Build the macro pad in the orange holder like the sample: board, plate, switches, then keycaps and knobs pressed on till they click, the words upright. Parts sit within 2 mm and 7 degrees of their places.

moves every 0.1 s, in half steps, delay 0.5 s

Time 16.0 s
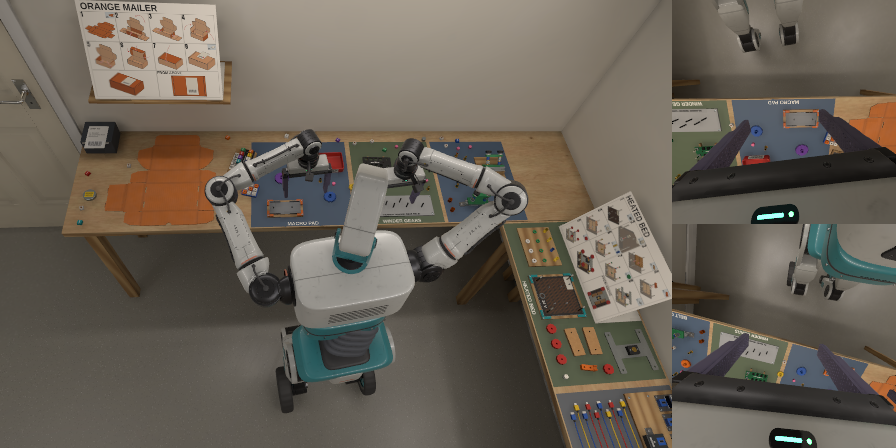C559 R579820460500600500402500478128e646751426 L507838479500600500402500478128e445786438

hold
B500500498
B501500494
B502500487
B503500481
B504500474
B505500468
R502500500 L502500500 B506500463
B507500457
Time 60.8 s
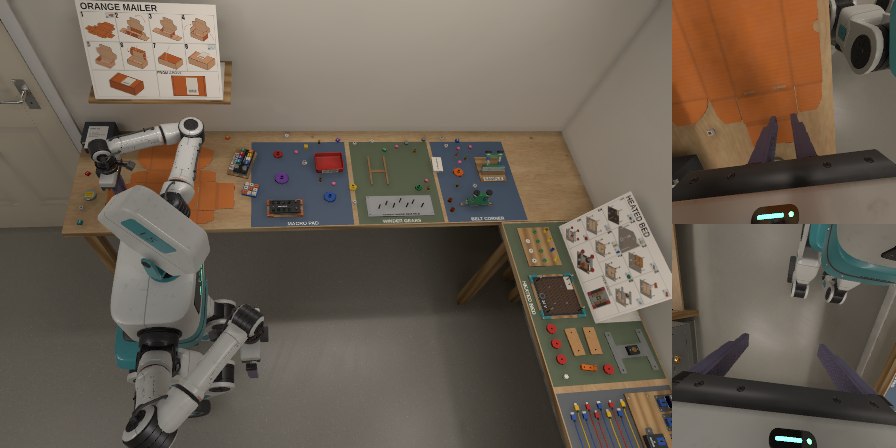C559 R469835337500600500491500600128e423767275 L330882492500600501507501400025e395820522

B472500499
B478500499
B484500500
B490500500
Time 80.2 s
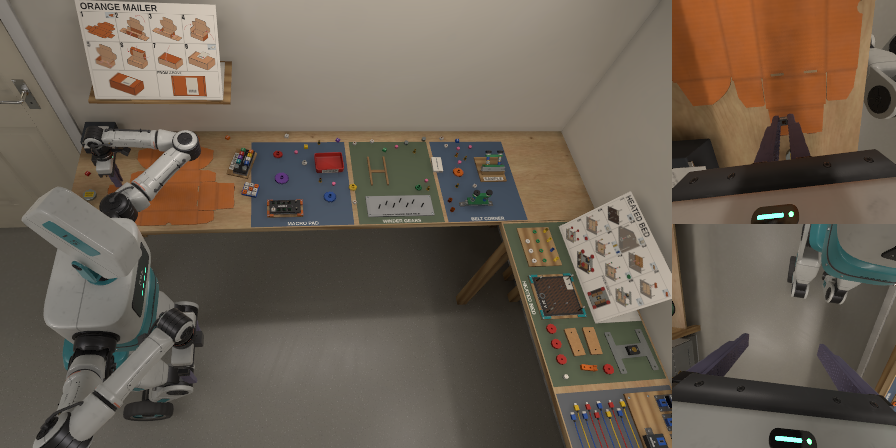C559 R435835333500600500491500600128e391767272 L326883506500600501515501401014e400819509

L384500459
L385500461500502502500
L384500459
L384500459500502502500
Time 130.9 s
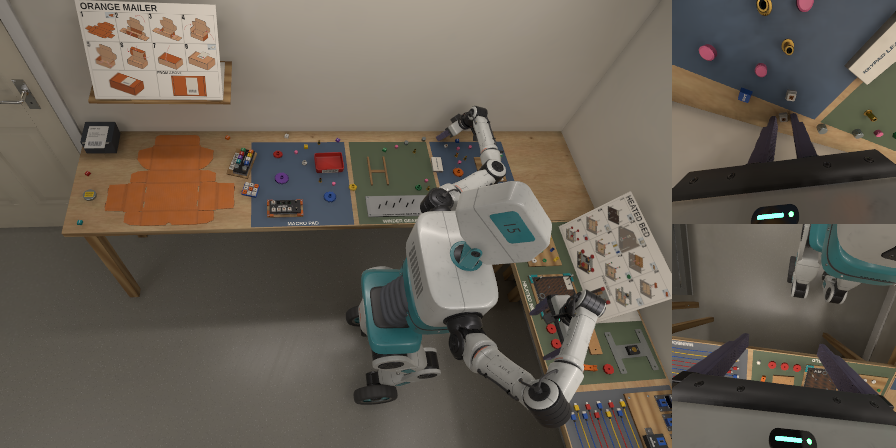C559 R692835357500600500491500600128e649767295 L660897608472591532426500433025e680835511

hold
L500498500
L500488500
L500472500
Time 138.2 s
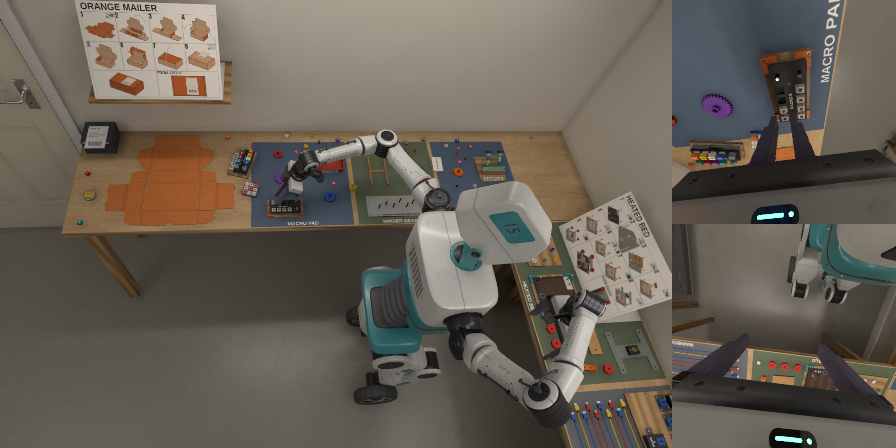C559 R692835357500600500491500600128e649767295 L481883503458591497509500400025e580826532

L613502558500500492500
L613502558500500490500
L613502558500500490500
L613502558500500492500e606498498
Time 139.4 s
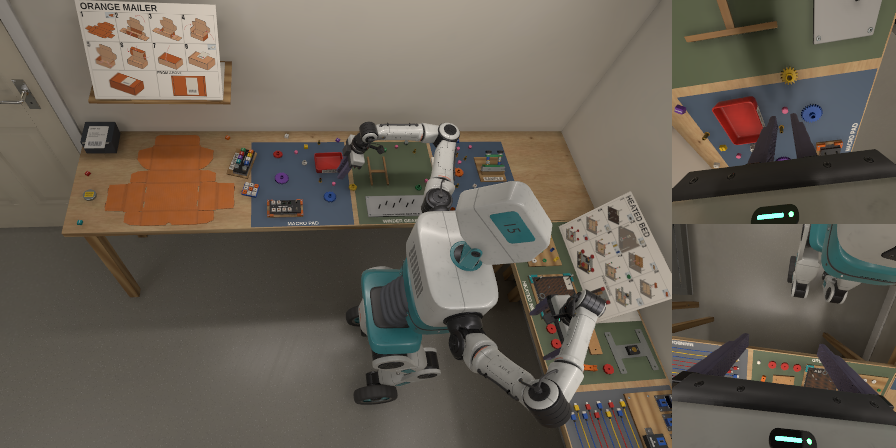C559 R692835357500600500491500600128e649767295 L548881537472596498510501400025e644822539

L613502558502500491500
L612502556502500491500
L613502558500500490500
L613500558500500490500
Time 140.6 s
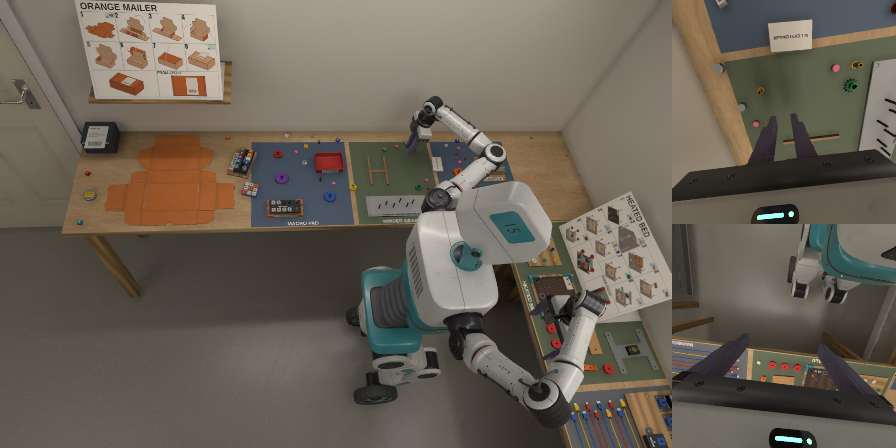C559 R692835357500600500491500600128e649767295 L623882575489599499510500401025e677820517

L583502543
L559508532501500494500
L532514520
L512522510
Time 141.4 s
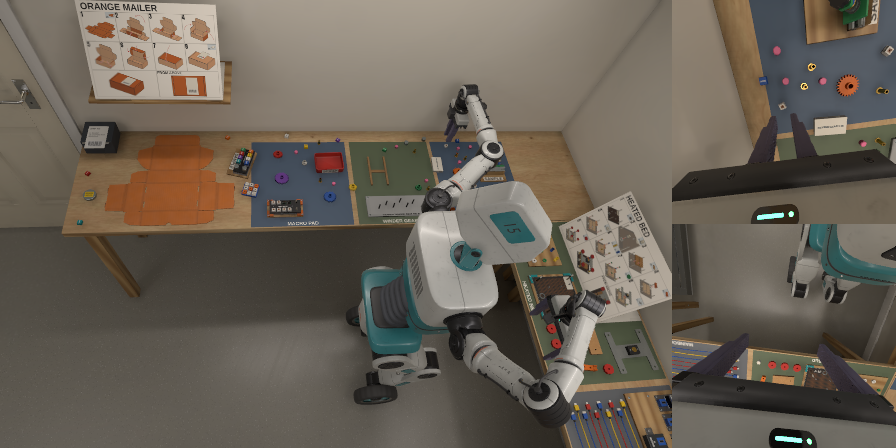C559 R692835357500600500491500600128e649767295 L665883595499600499509499400025e672820522

hold
hold
hold
hold
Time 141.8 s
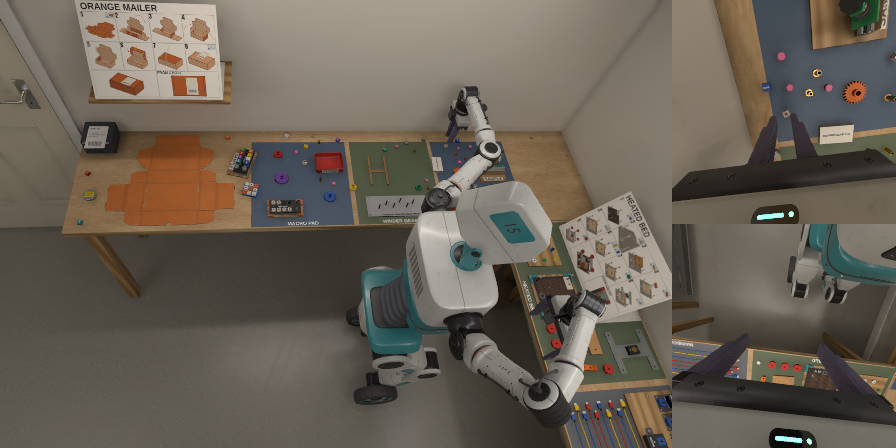C559 R692835357500600500491500600128e649767295 L666886596500600500510500400025e672822521

L500504500500494500500e500496500
L500508498500488500500e500494502
L501518496500476498500
L503526495500464498500
L501528496500464500500
L499530496500472500500
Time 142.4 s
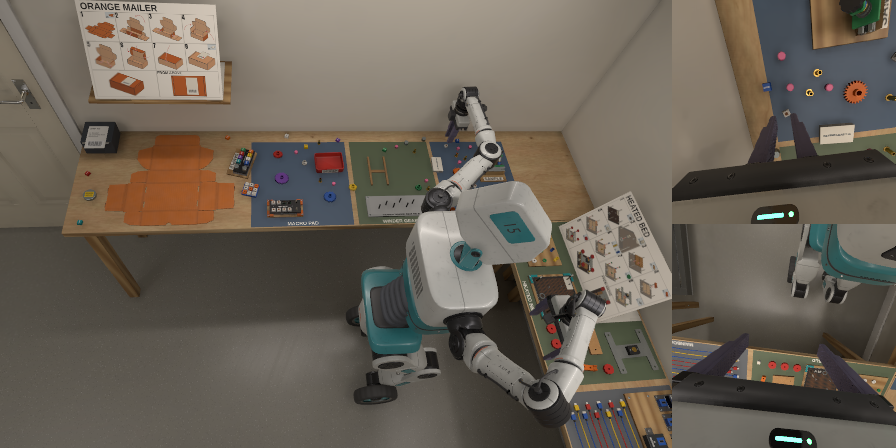C559 R692835357500600500491500600128e649767295 L665887596500600501510501401025e673821521

L500532498500484500500
L500530500
L500522500
L500514500
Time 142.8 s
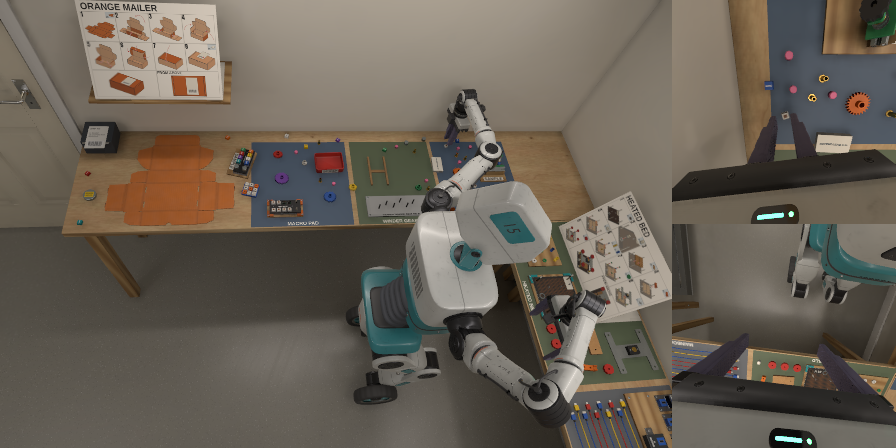C559 R692835357500600500491500600128e649767295 L666891596500600500531500405025e673823521

hold
hold
hold
L500498500
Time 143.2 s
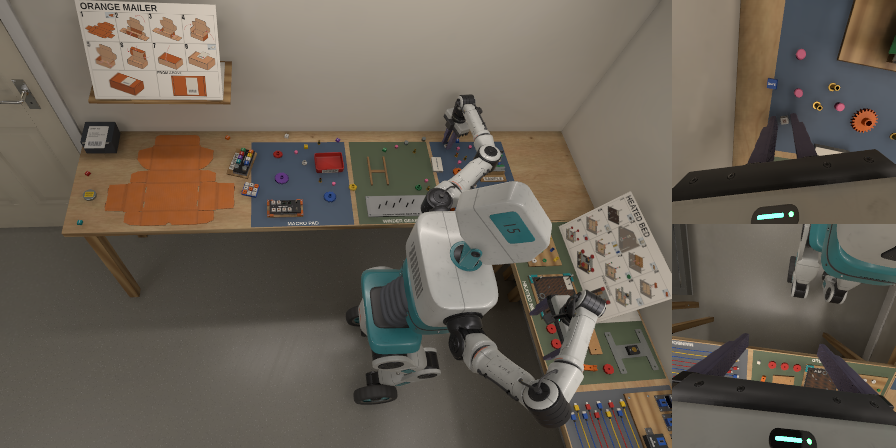C559 R692835357500600500491500600128e649767295 L666898595500600500540500408025e673827520

L500494500
hold
L500496500500500500475
hold
L500500500
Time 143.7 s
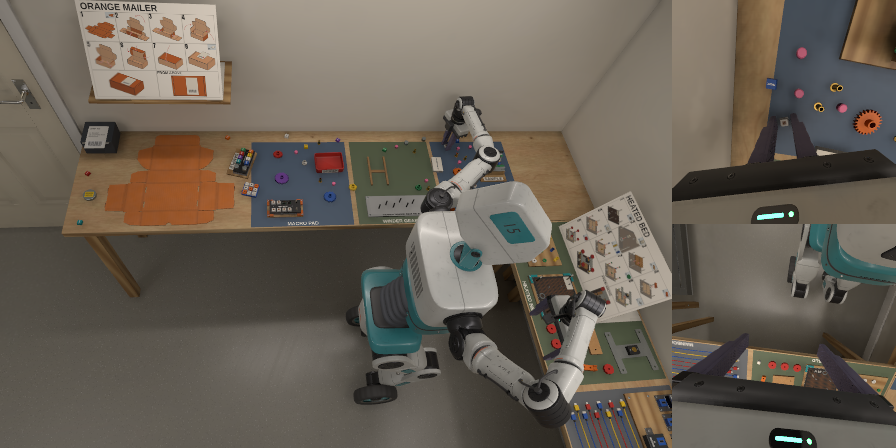C559 R692835357500600500491500600128e649767295 L666898595500600500540500408025e673827520

hold
hold
hold
L500498500
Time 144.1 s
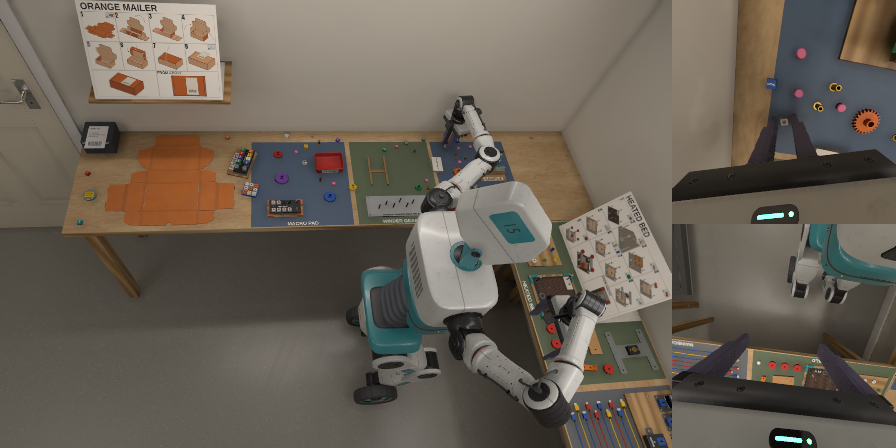C559 R692835357500600500491500600128e649767295 L666897595500600500540500408025e673826520

L500490500
L500476500
L500450498
L495432497
L480440490
L459462479498502500500e508476488
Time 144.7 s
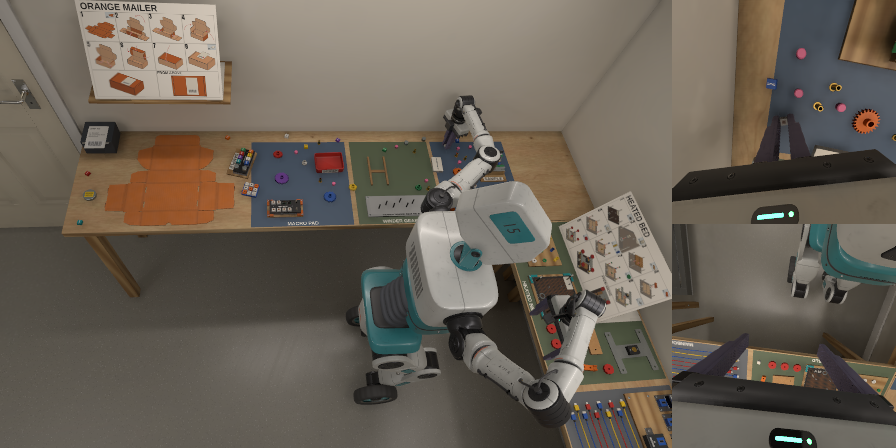C559 R692835357500600500491500600128e649767295 L666897595500600500540500408014e674826520

L432482464500504500500e515482483
L408494452500506500500e514490485
L394500447498506500500
L390502443498506502500
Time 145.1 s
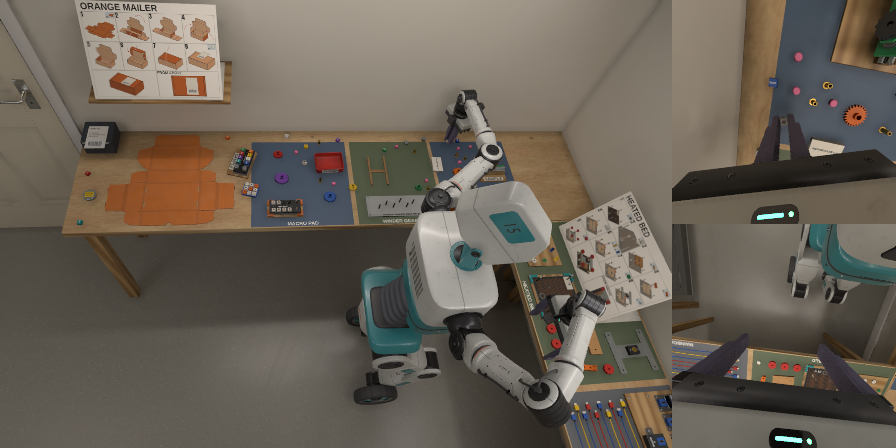C559 R692835357500600500491500600128e649767295 L665886595501600501540500408014e674820520

L389502441498506502500
L389500441498506502500
L388500444498504502500
L388500444498504500500e469494530
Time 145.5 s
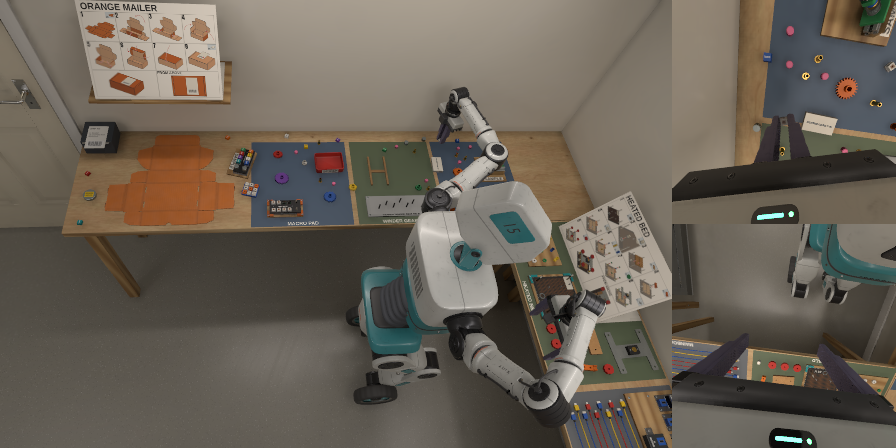C559 R692835356500600500491500600128e649767295 L648882586501600501537500407014e677818517

L387500442498506500500e460490536
L387500442498506502500
L390500443500506502500
L390500443500506502500
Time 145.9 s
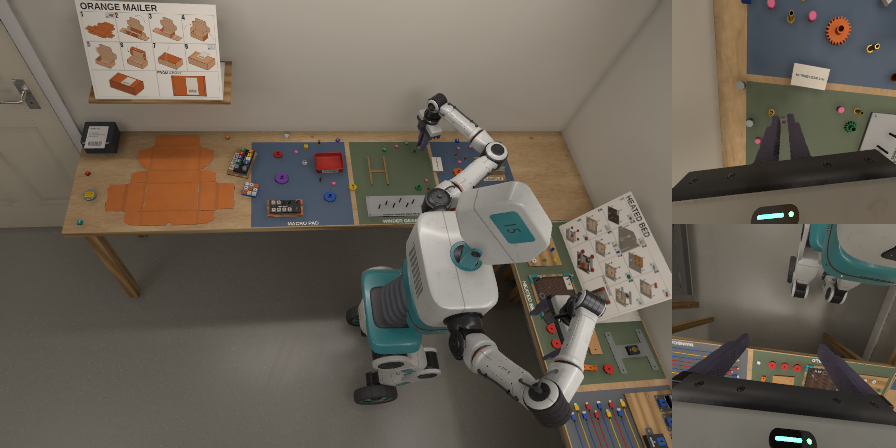C559 R692835357500600500491500600128e649767295 L624882573501600501533500406014e674818519

L390502443498506500500
L390500443498506500500
L390500443500506502500
L388500444500506502500
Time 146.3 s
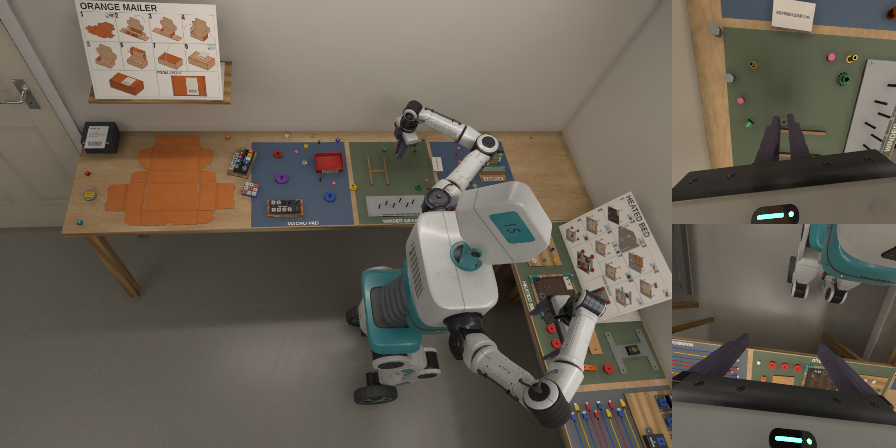C559 R692835357500600500491500600128e649767295 L599882561501600500529500404014e664816528

L390500443
L390500443500506500500
L390500443500506502500
L390500443500506502500
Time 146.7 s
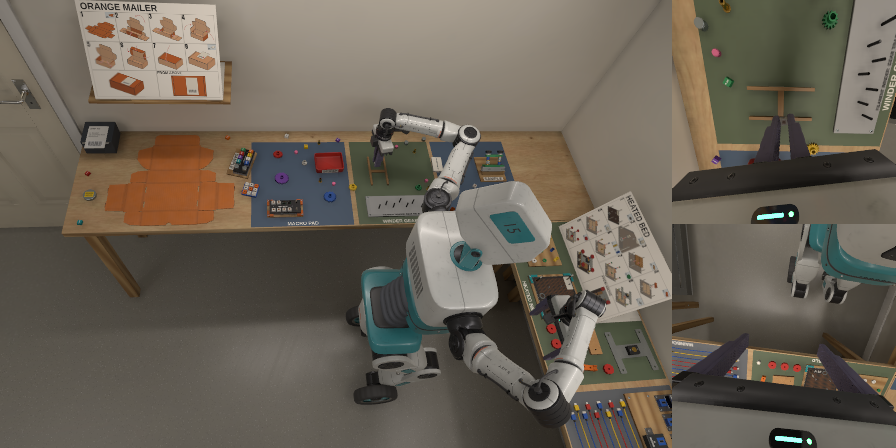C559 R692835357500600500491500600128e649767295 L574882548501600500525500403014e645817538

L390500443500506502500
L389500441500506502500
L388500444500504502500
L390500443500504502500
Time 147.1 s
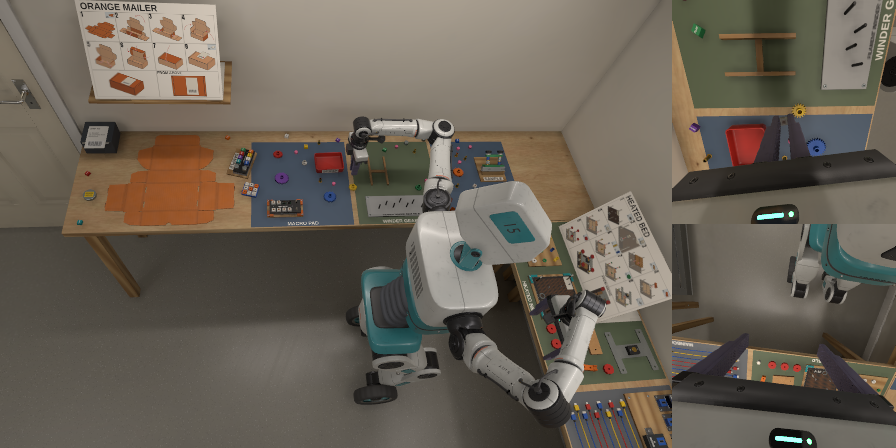C559 R692835357500600500491500600128e649767295 L550882535501600500520500402014e620821543

L389500441500506502500
L390500443500506502500
L394500447500504502500
L404500453500504502500
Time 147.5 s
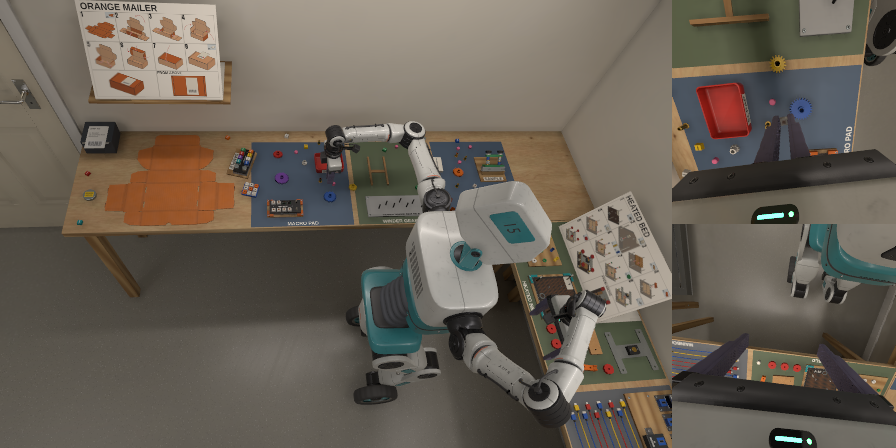C559 R692835357500600500491500600128e649767295 L525882523501600500516500401014e594825538

L428504465
L453510478503502504500
L476518490
L491524498
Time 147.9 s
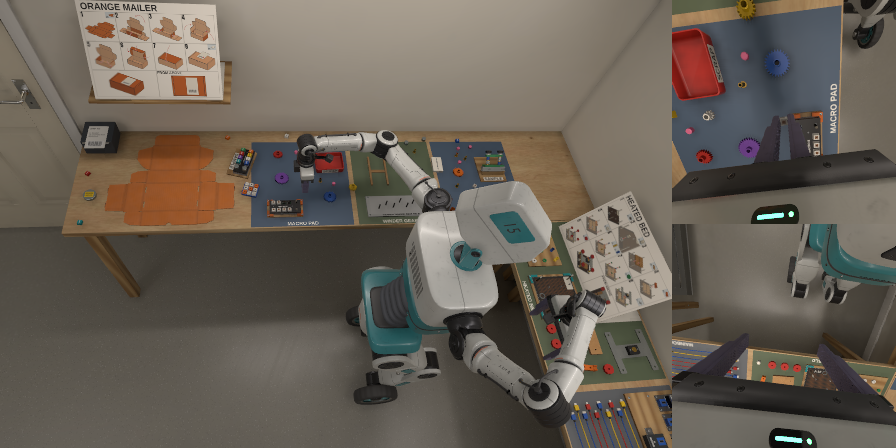C559 R692835357500600500491500600128e649767295 L501882510502600499512499401014e569827524

L500518500
hold
hold
hold
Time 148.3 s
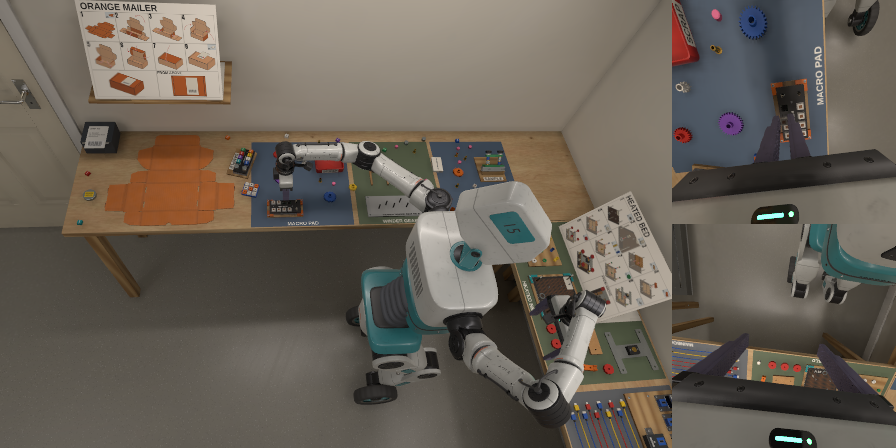C559 R692835357500600500491500600128e649767295 L487883503501600500510500400014e560827515

hold
hold
hold
L500506500
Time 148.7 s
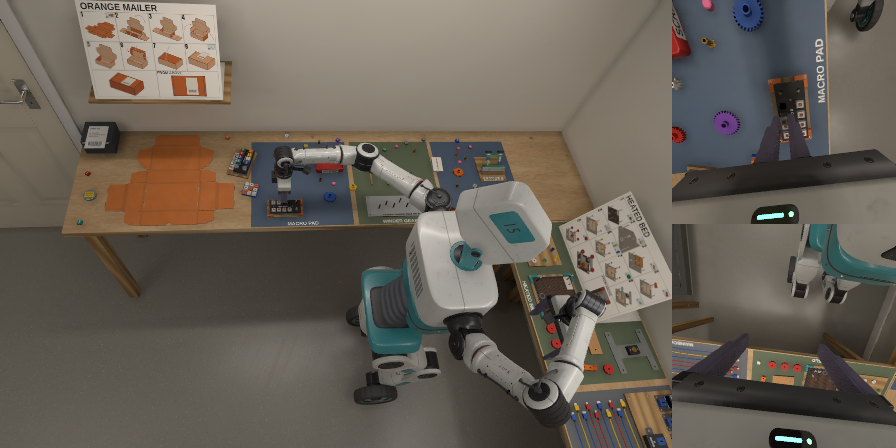C559 R692835357500600500491500600128e649767295 L487886503500600500510500400014e560828515

L498512500498500500500
L500520500
L500524500
L500522500500502500500
L500514500
L500508498
L500506500
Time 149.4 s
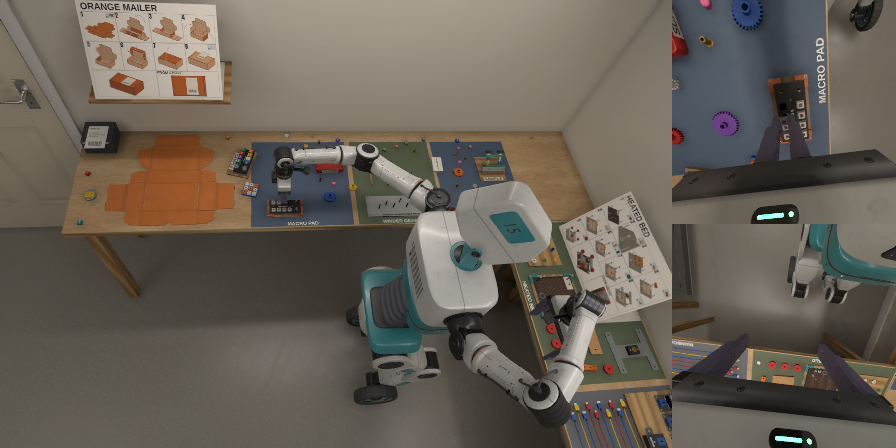C559 R692835357500600500491500600128e649767295 L487889503500600499510499400014e560829515

hold
hold
L500500500500500500510
L500500500500500500507
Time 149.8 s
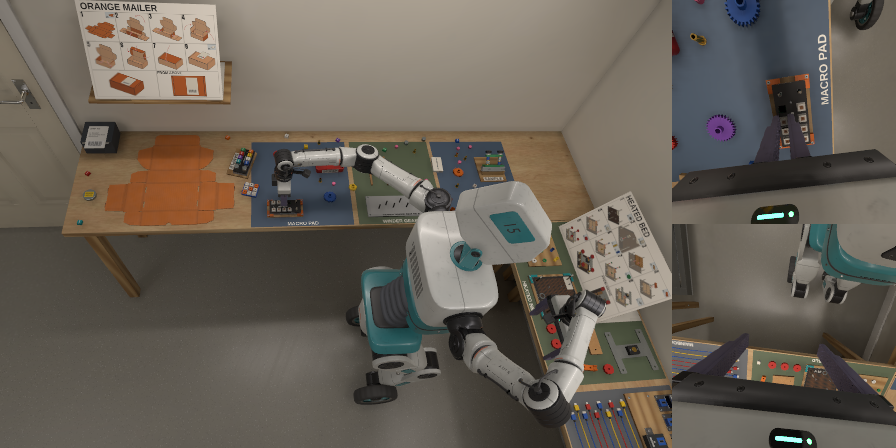C559 R692835357500600500491500600128e649767295 L487892503500600499509499400014e560831515

hold
hold
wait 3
L500488500
L500474500500500500504
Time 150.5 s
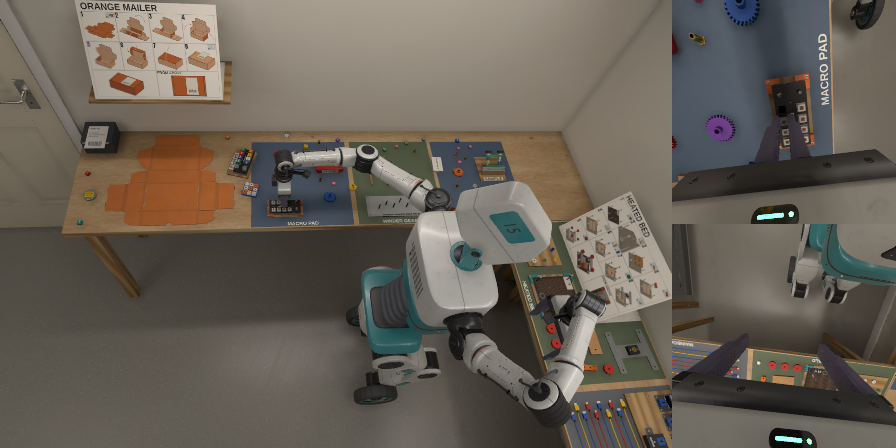C559 R692835357500600500491500600128e649767295 L487893502500600500509500400018e560831515

L504456501
L513448504
L537462513e529482533
L563484523
L591498532
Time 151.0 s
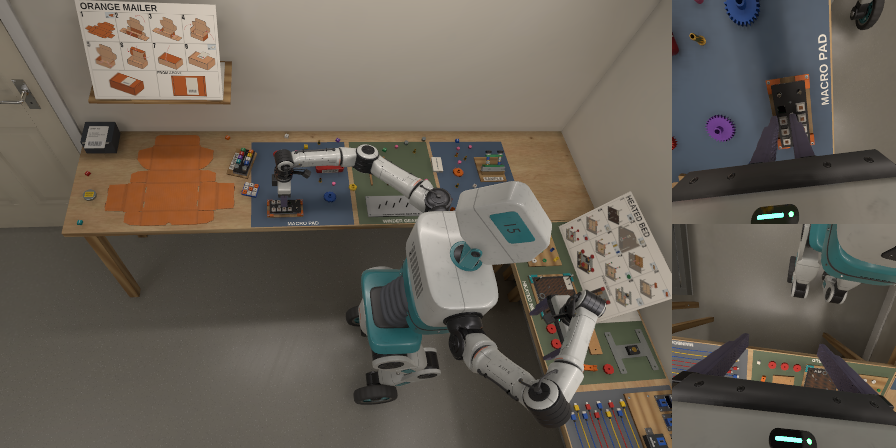C559 R692835357500600500491500600128e649767295 L487891503500600499509499400021e560830515

L611500536
L620500541
L622500540
L624502540
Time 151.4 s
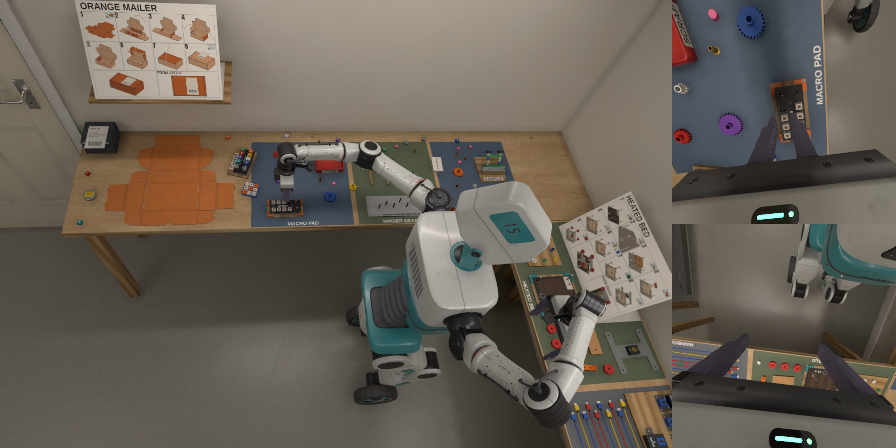C559 R692835356500600500491500600128e649767295 L492882505500600500509500400025e567827522

L624500540
L622500542
L622500542
L624500540
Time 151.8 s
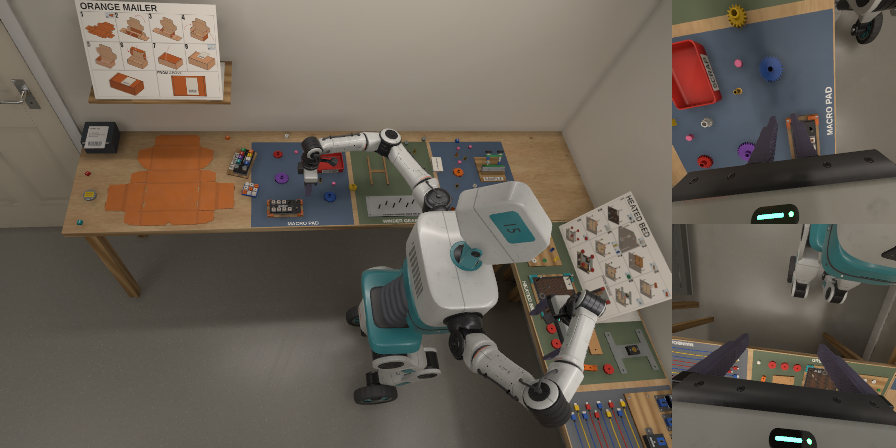C559 R692835357500600500491500600128e649767295 L516882513499600500509500400025e591826537

L622500540
L622502540e629486472
L622500540
L622500540
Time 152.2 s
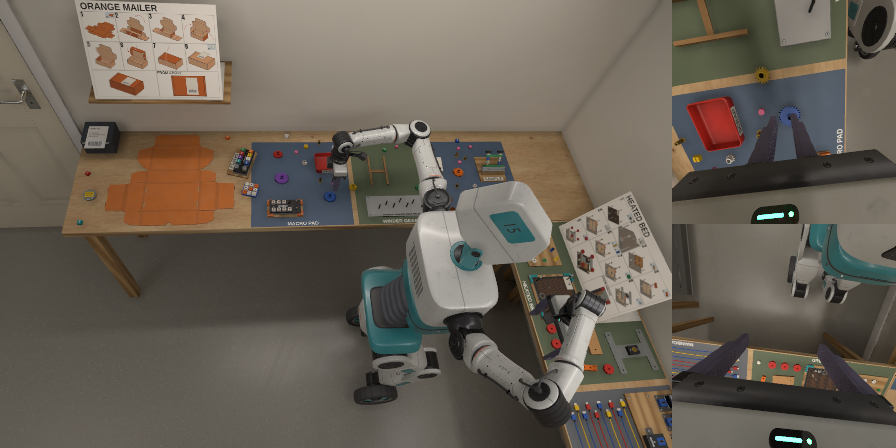C559 R692835357500600500491500600128e649767295 L543882522499600500509500400025e619820543

L620500541
L622500540
L621500536
L623500528
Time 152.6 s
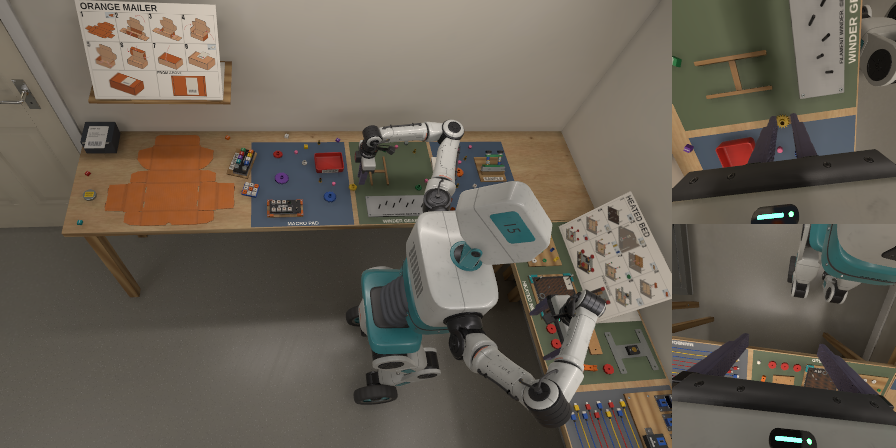C559 R692835357500600500491500600128e649767295 L570882530499600500509500400025e649817536

L626498519
L626498509
L627500503
L628500500
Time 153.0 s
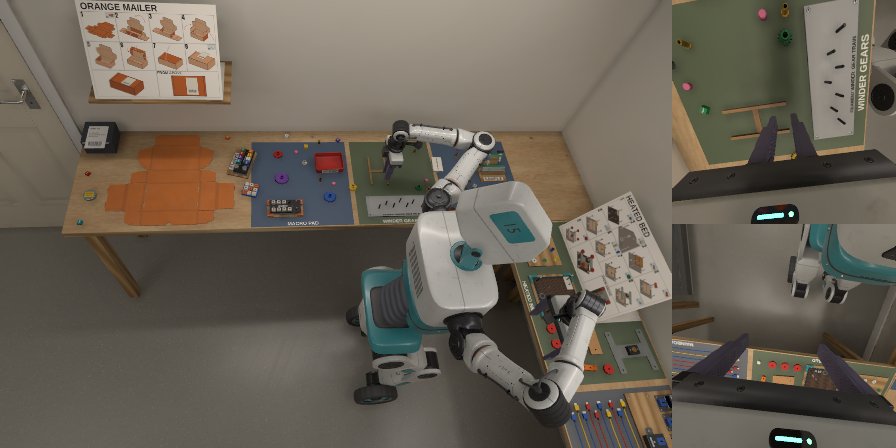C559 R692835357500600500491500600128e649767295 L597882539499600499509499400025e673816520

L628500500
L626500499
L626500499
L628500498
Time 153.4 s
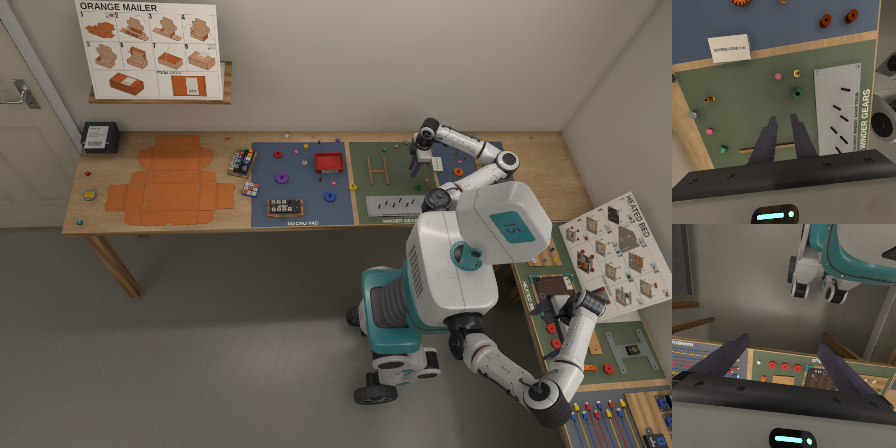C559 R692835357500600500491500600128e649767295 L625882542499600499509500400025e689817498

L626500499
L620500500
L610500500
L586504500
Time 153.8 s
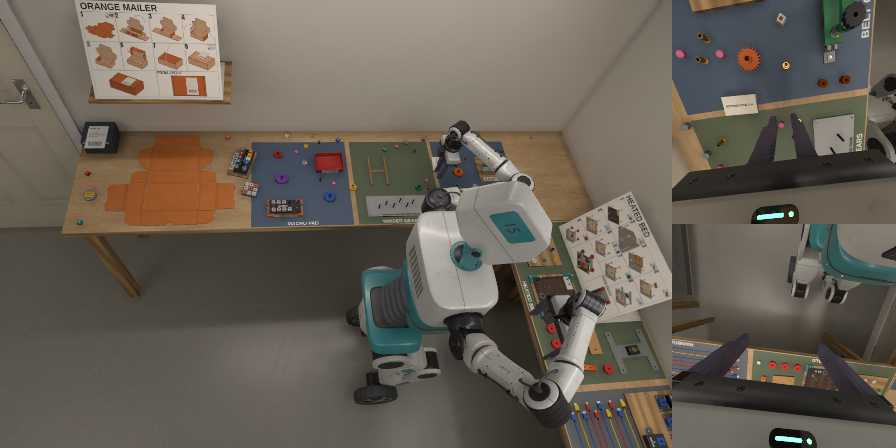C559 R692835357500600500491500600128e649767295 L653882542499600499509500400025e696820478

L557510499
L527518501
L509522502
L500516502
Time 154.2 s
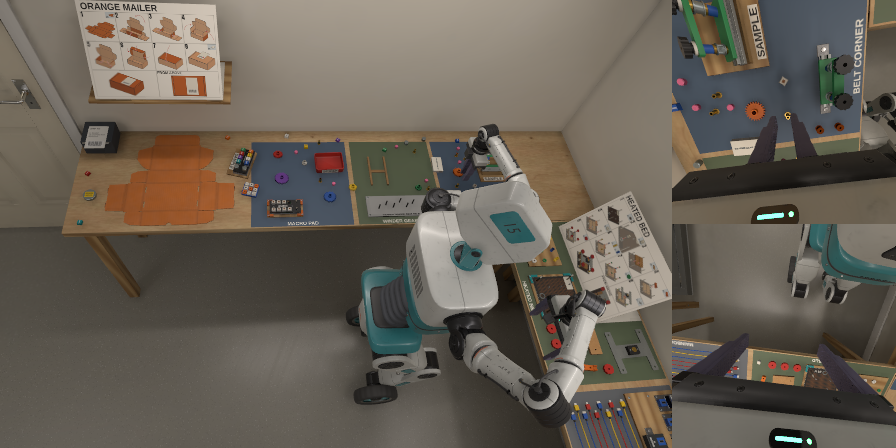C559 R692835357500600500491500600128e649767295 L680882542499600499509499400025e697821468

hold
hold
hold
hold
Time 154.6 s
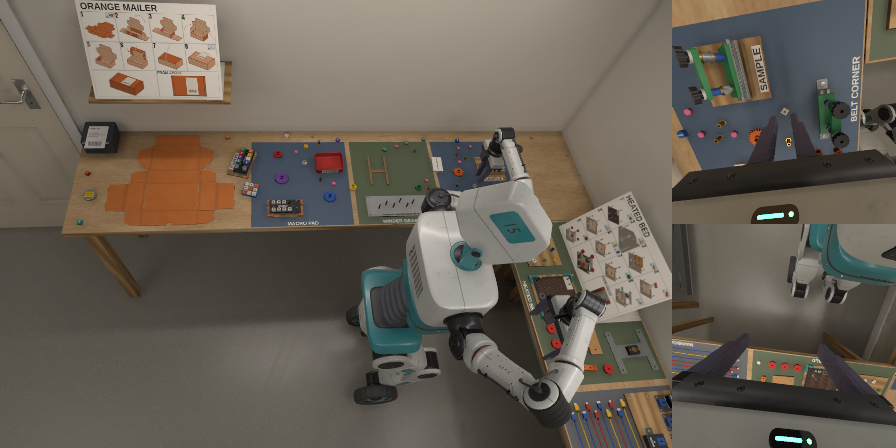C559 R692835357500600500491500600128e649767295 L691885542500600500509500400025e697823467

hold
hold
L500502500500504500500
L502504500502512500500
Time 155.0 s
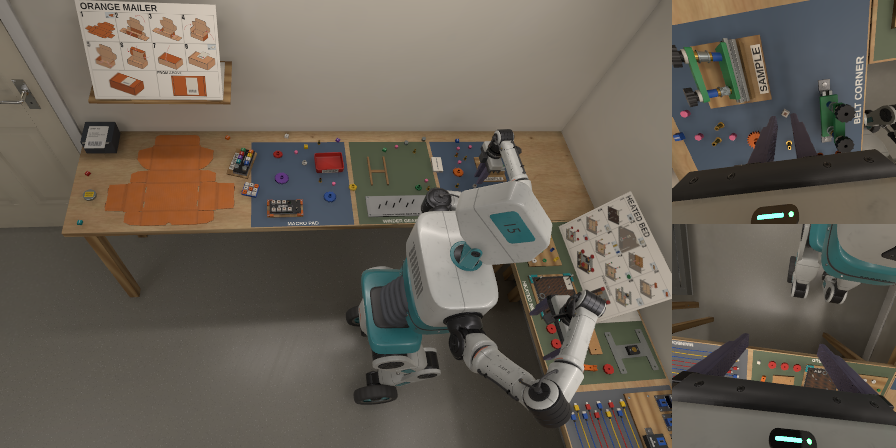C559 R692835357500600500491500600128e649767295 L691886542500600500509500400025e697824467

L502510498502530500500
L500516498500550500500
L500522498500562500500
L500524498500568500500e500510498
L501522496500556500500e500508498
L502520498500540500500e500508498
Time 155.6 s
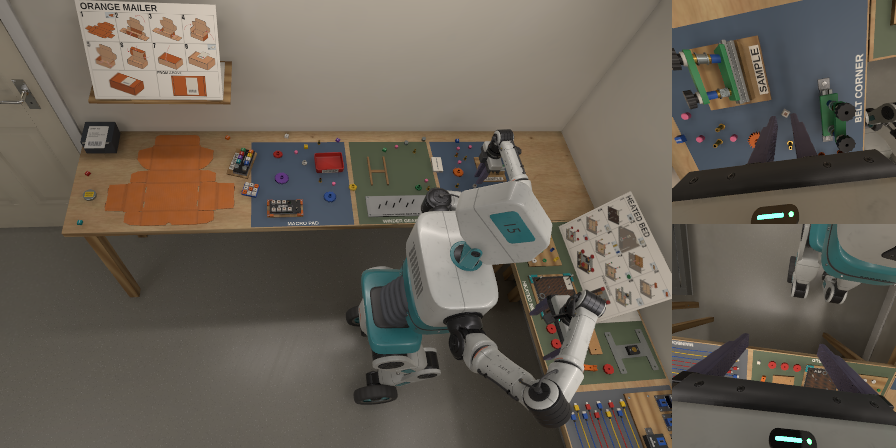C559 R692835357500600500491500600128e649767295 L691887542500600500502500400025e697824467

L500526500500522500500e500510498
L498530500
L498524500
L500516500500500500500
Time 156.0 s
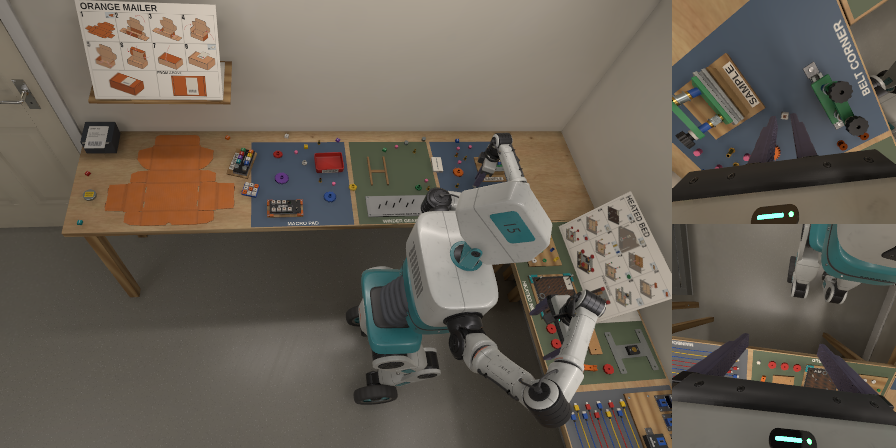C559 R692835357500600500491500600128e649767295 L691892541501600500456500410025e697827466

hold
hold
hold
L500498500
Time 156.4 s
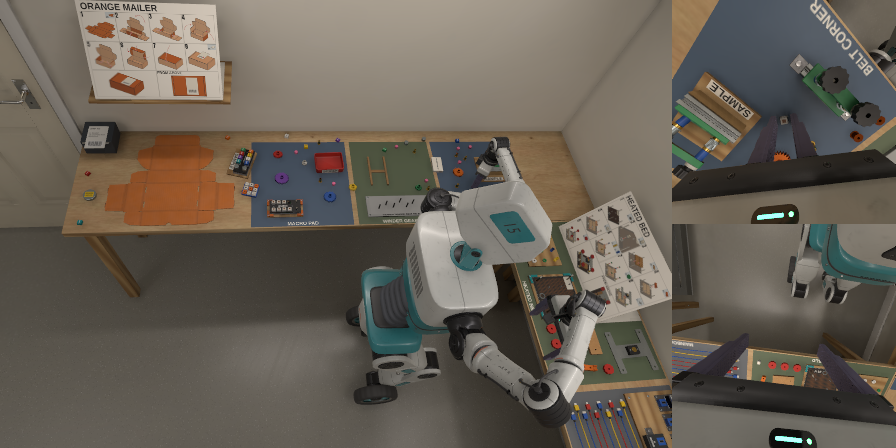C559 R692835357500600500491500600128e649767295 L691897541500600500444500417025e697829466

L500496500
L500494500
L500496500500500500475
hold
hold
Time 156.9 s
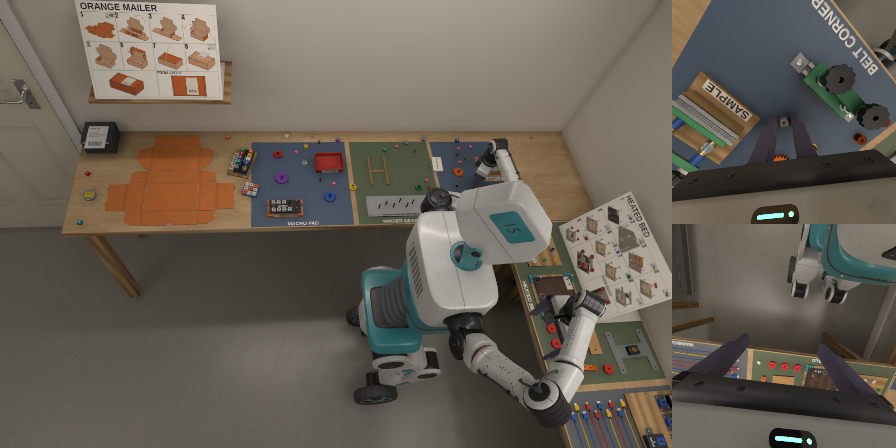C559 R692835357500600500491500600128e649767295 L691898541500600500444500417025e697830466

hold
L500498500
L500490500
L500474500
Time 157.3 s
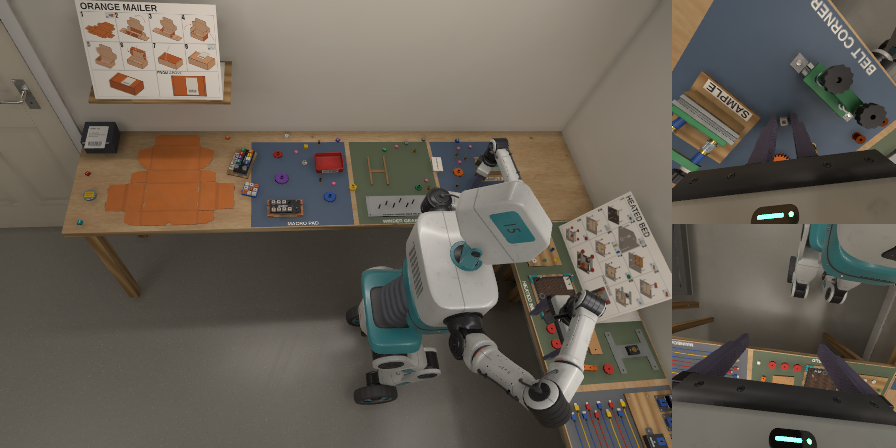C559 R692835357500600500491500600128e649767295 L691898541500600500444500417015e697829466

L498448500
L494430499
L474440501500498500500
L449464501500494500500
L419484501500492500500
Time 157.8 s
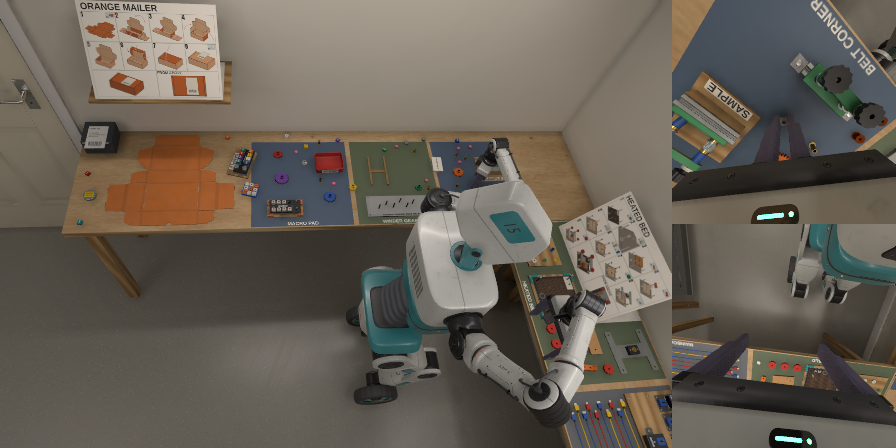C559 R692835357500600500491500600128e649767295 L691896541500600500444500417014e697828466

L394496502500490502500e497490529
L380500502498488502500e496490543
L374500503498488502500
L374500503500488502500
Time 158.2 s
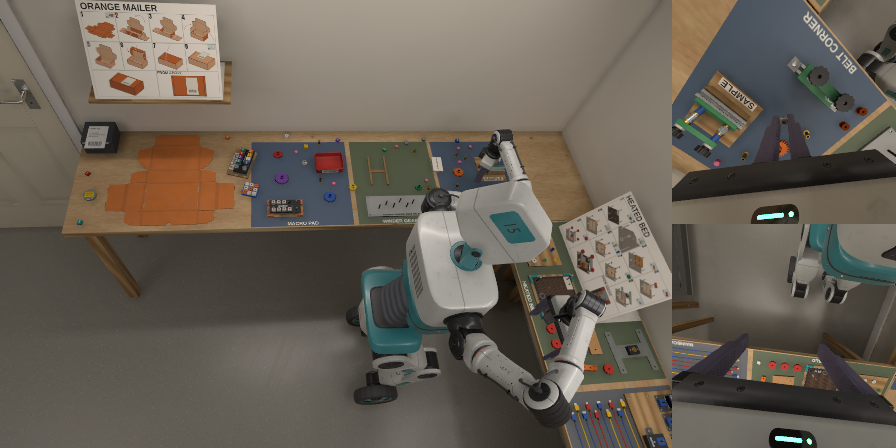C559 R692835356500600500491500600128e649767295 L687883541501600500445501416014e697822467

L374500503500488502500
L372500504500488502500
L372500504500488500500
L374500501500488500500
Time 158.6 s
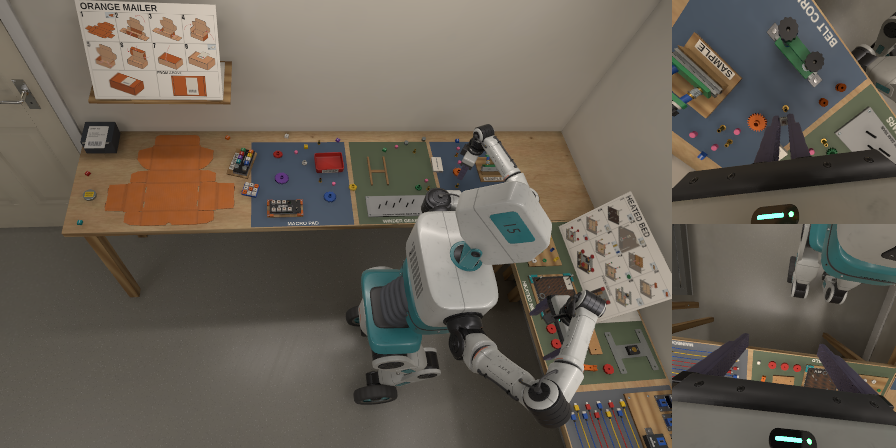C559 R692835356500600500491500600128e649768295 L664882542501600500452500412014e696820476

L373500497500488502500
L376500491500488502500
L377500483500486502500
L379500472498486502500
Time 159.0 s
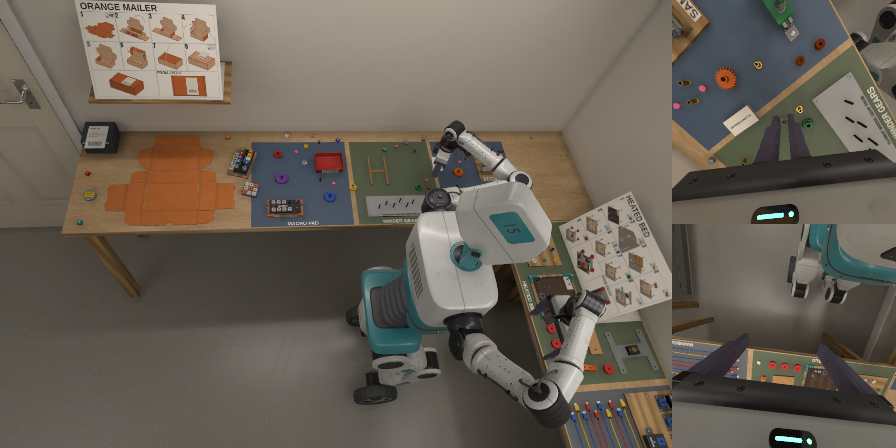C559 R692835357500600500491500600128e649768295 L635882542501600500460501408014e690819496

L379500464498488502500
L381500461500488502500
L380500459500488502500
L380500459500488502500
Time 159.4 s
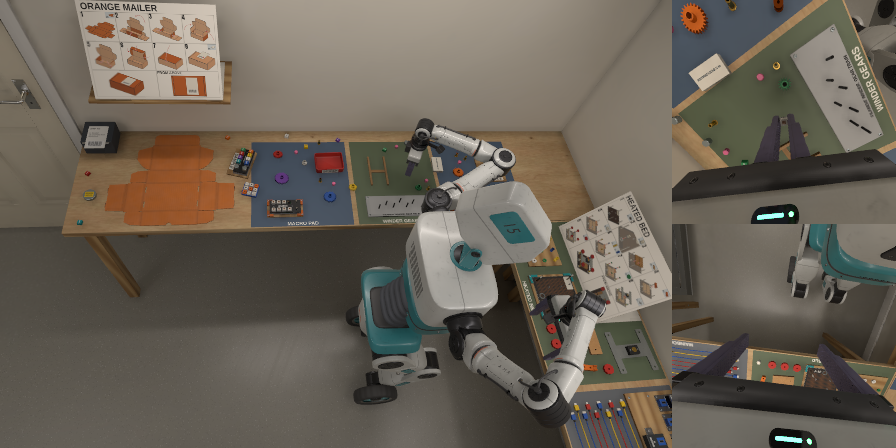C559 R692835357500600500491500600128e649768295 L608882541502600500469501405014e675817518

L378500460500488502500
L378500460500488502500
L380500459500488502500
L380500459500488502500
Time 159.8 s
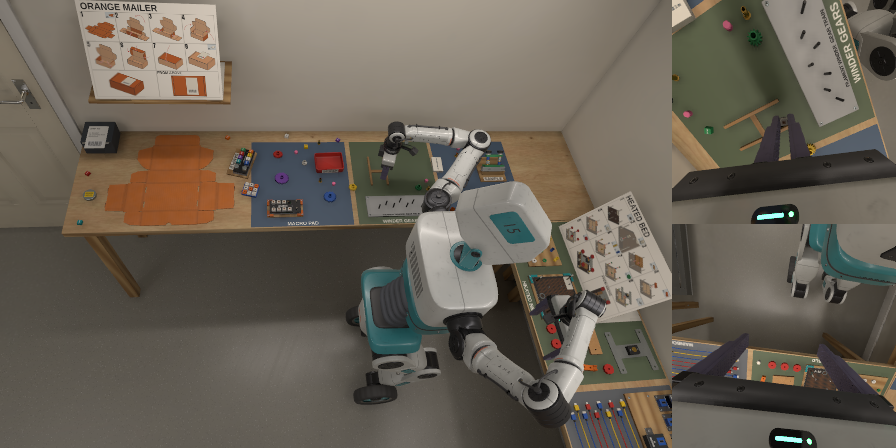C559 R692835357500600500491500600128e649768295 L581882533501600500479500402014e652816535

L380500459500488502500
L380500457500488502500
L380500457500486502500
L378500460500486502500e382510459
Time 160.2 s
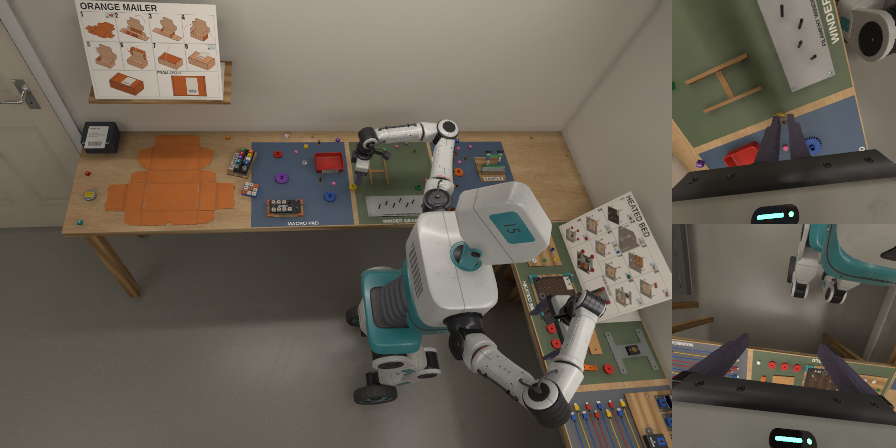C559 R692835357500600500491500600128e649768295 L554882524501600500488500401014e623820542

L379500462500488502500
L385500463502488502500
L396500465503488504500
L420504474501492504500
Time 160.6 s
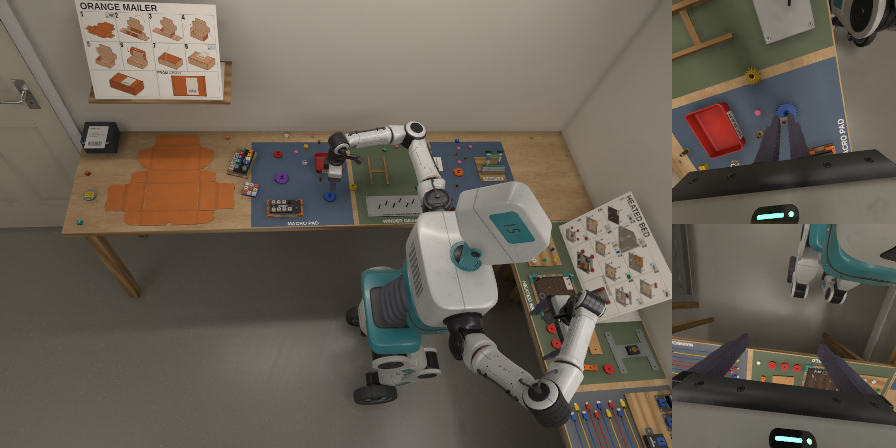C559 R692835357500600500491500600128e649768295 L528882515501600500497500400014e594826538

L448508485501496504500
L473518495
L490524500500498502500
L498516502
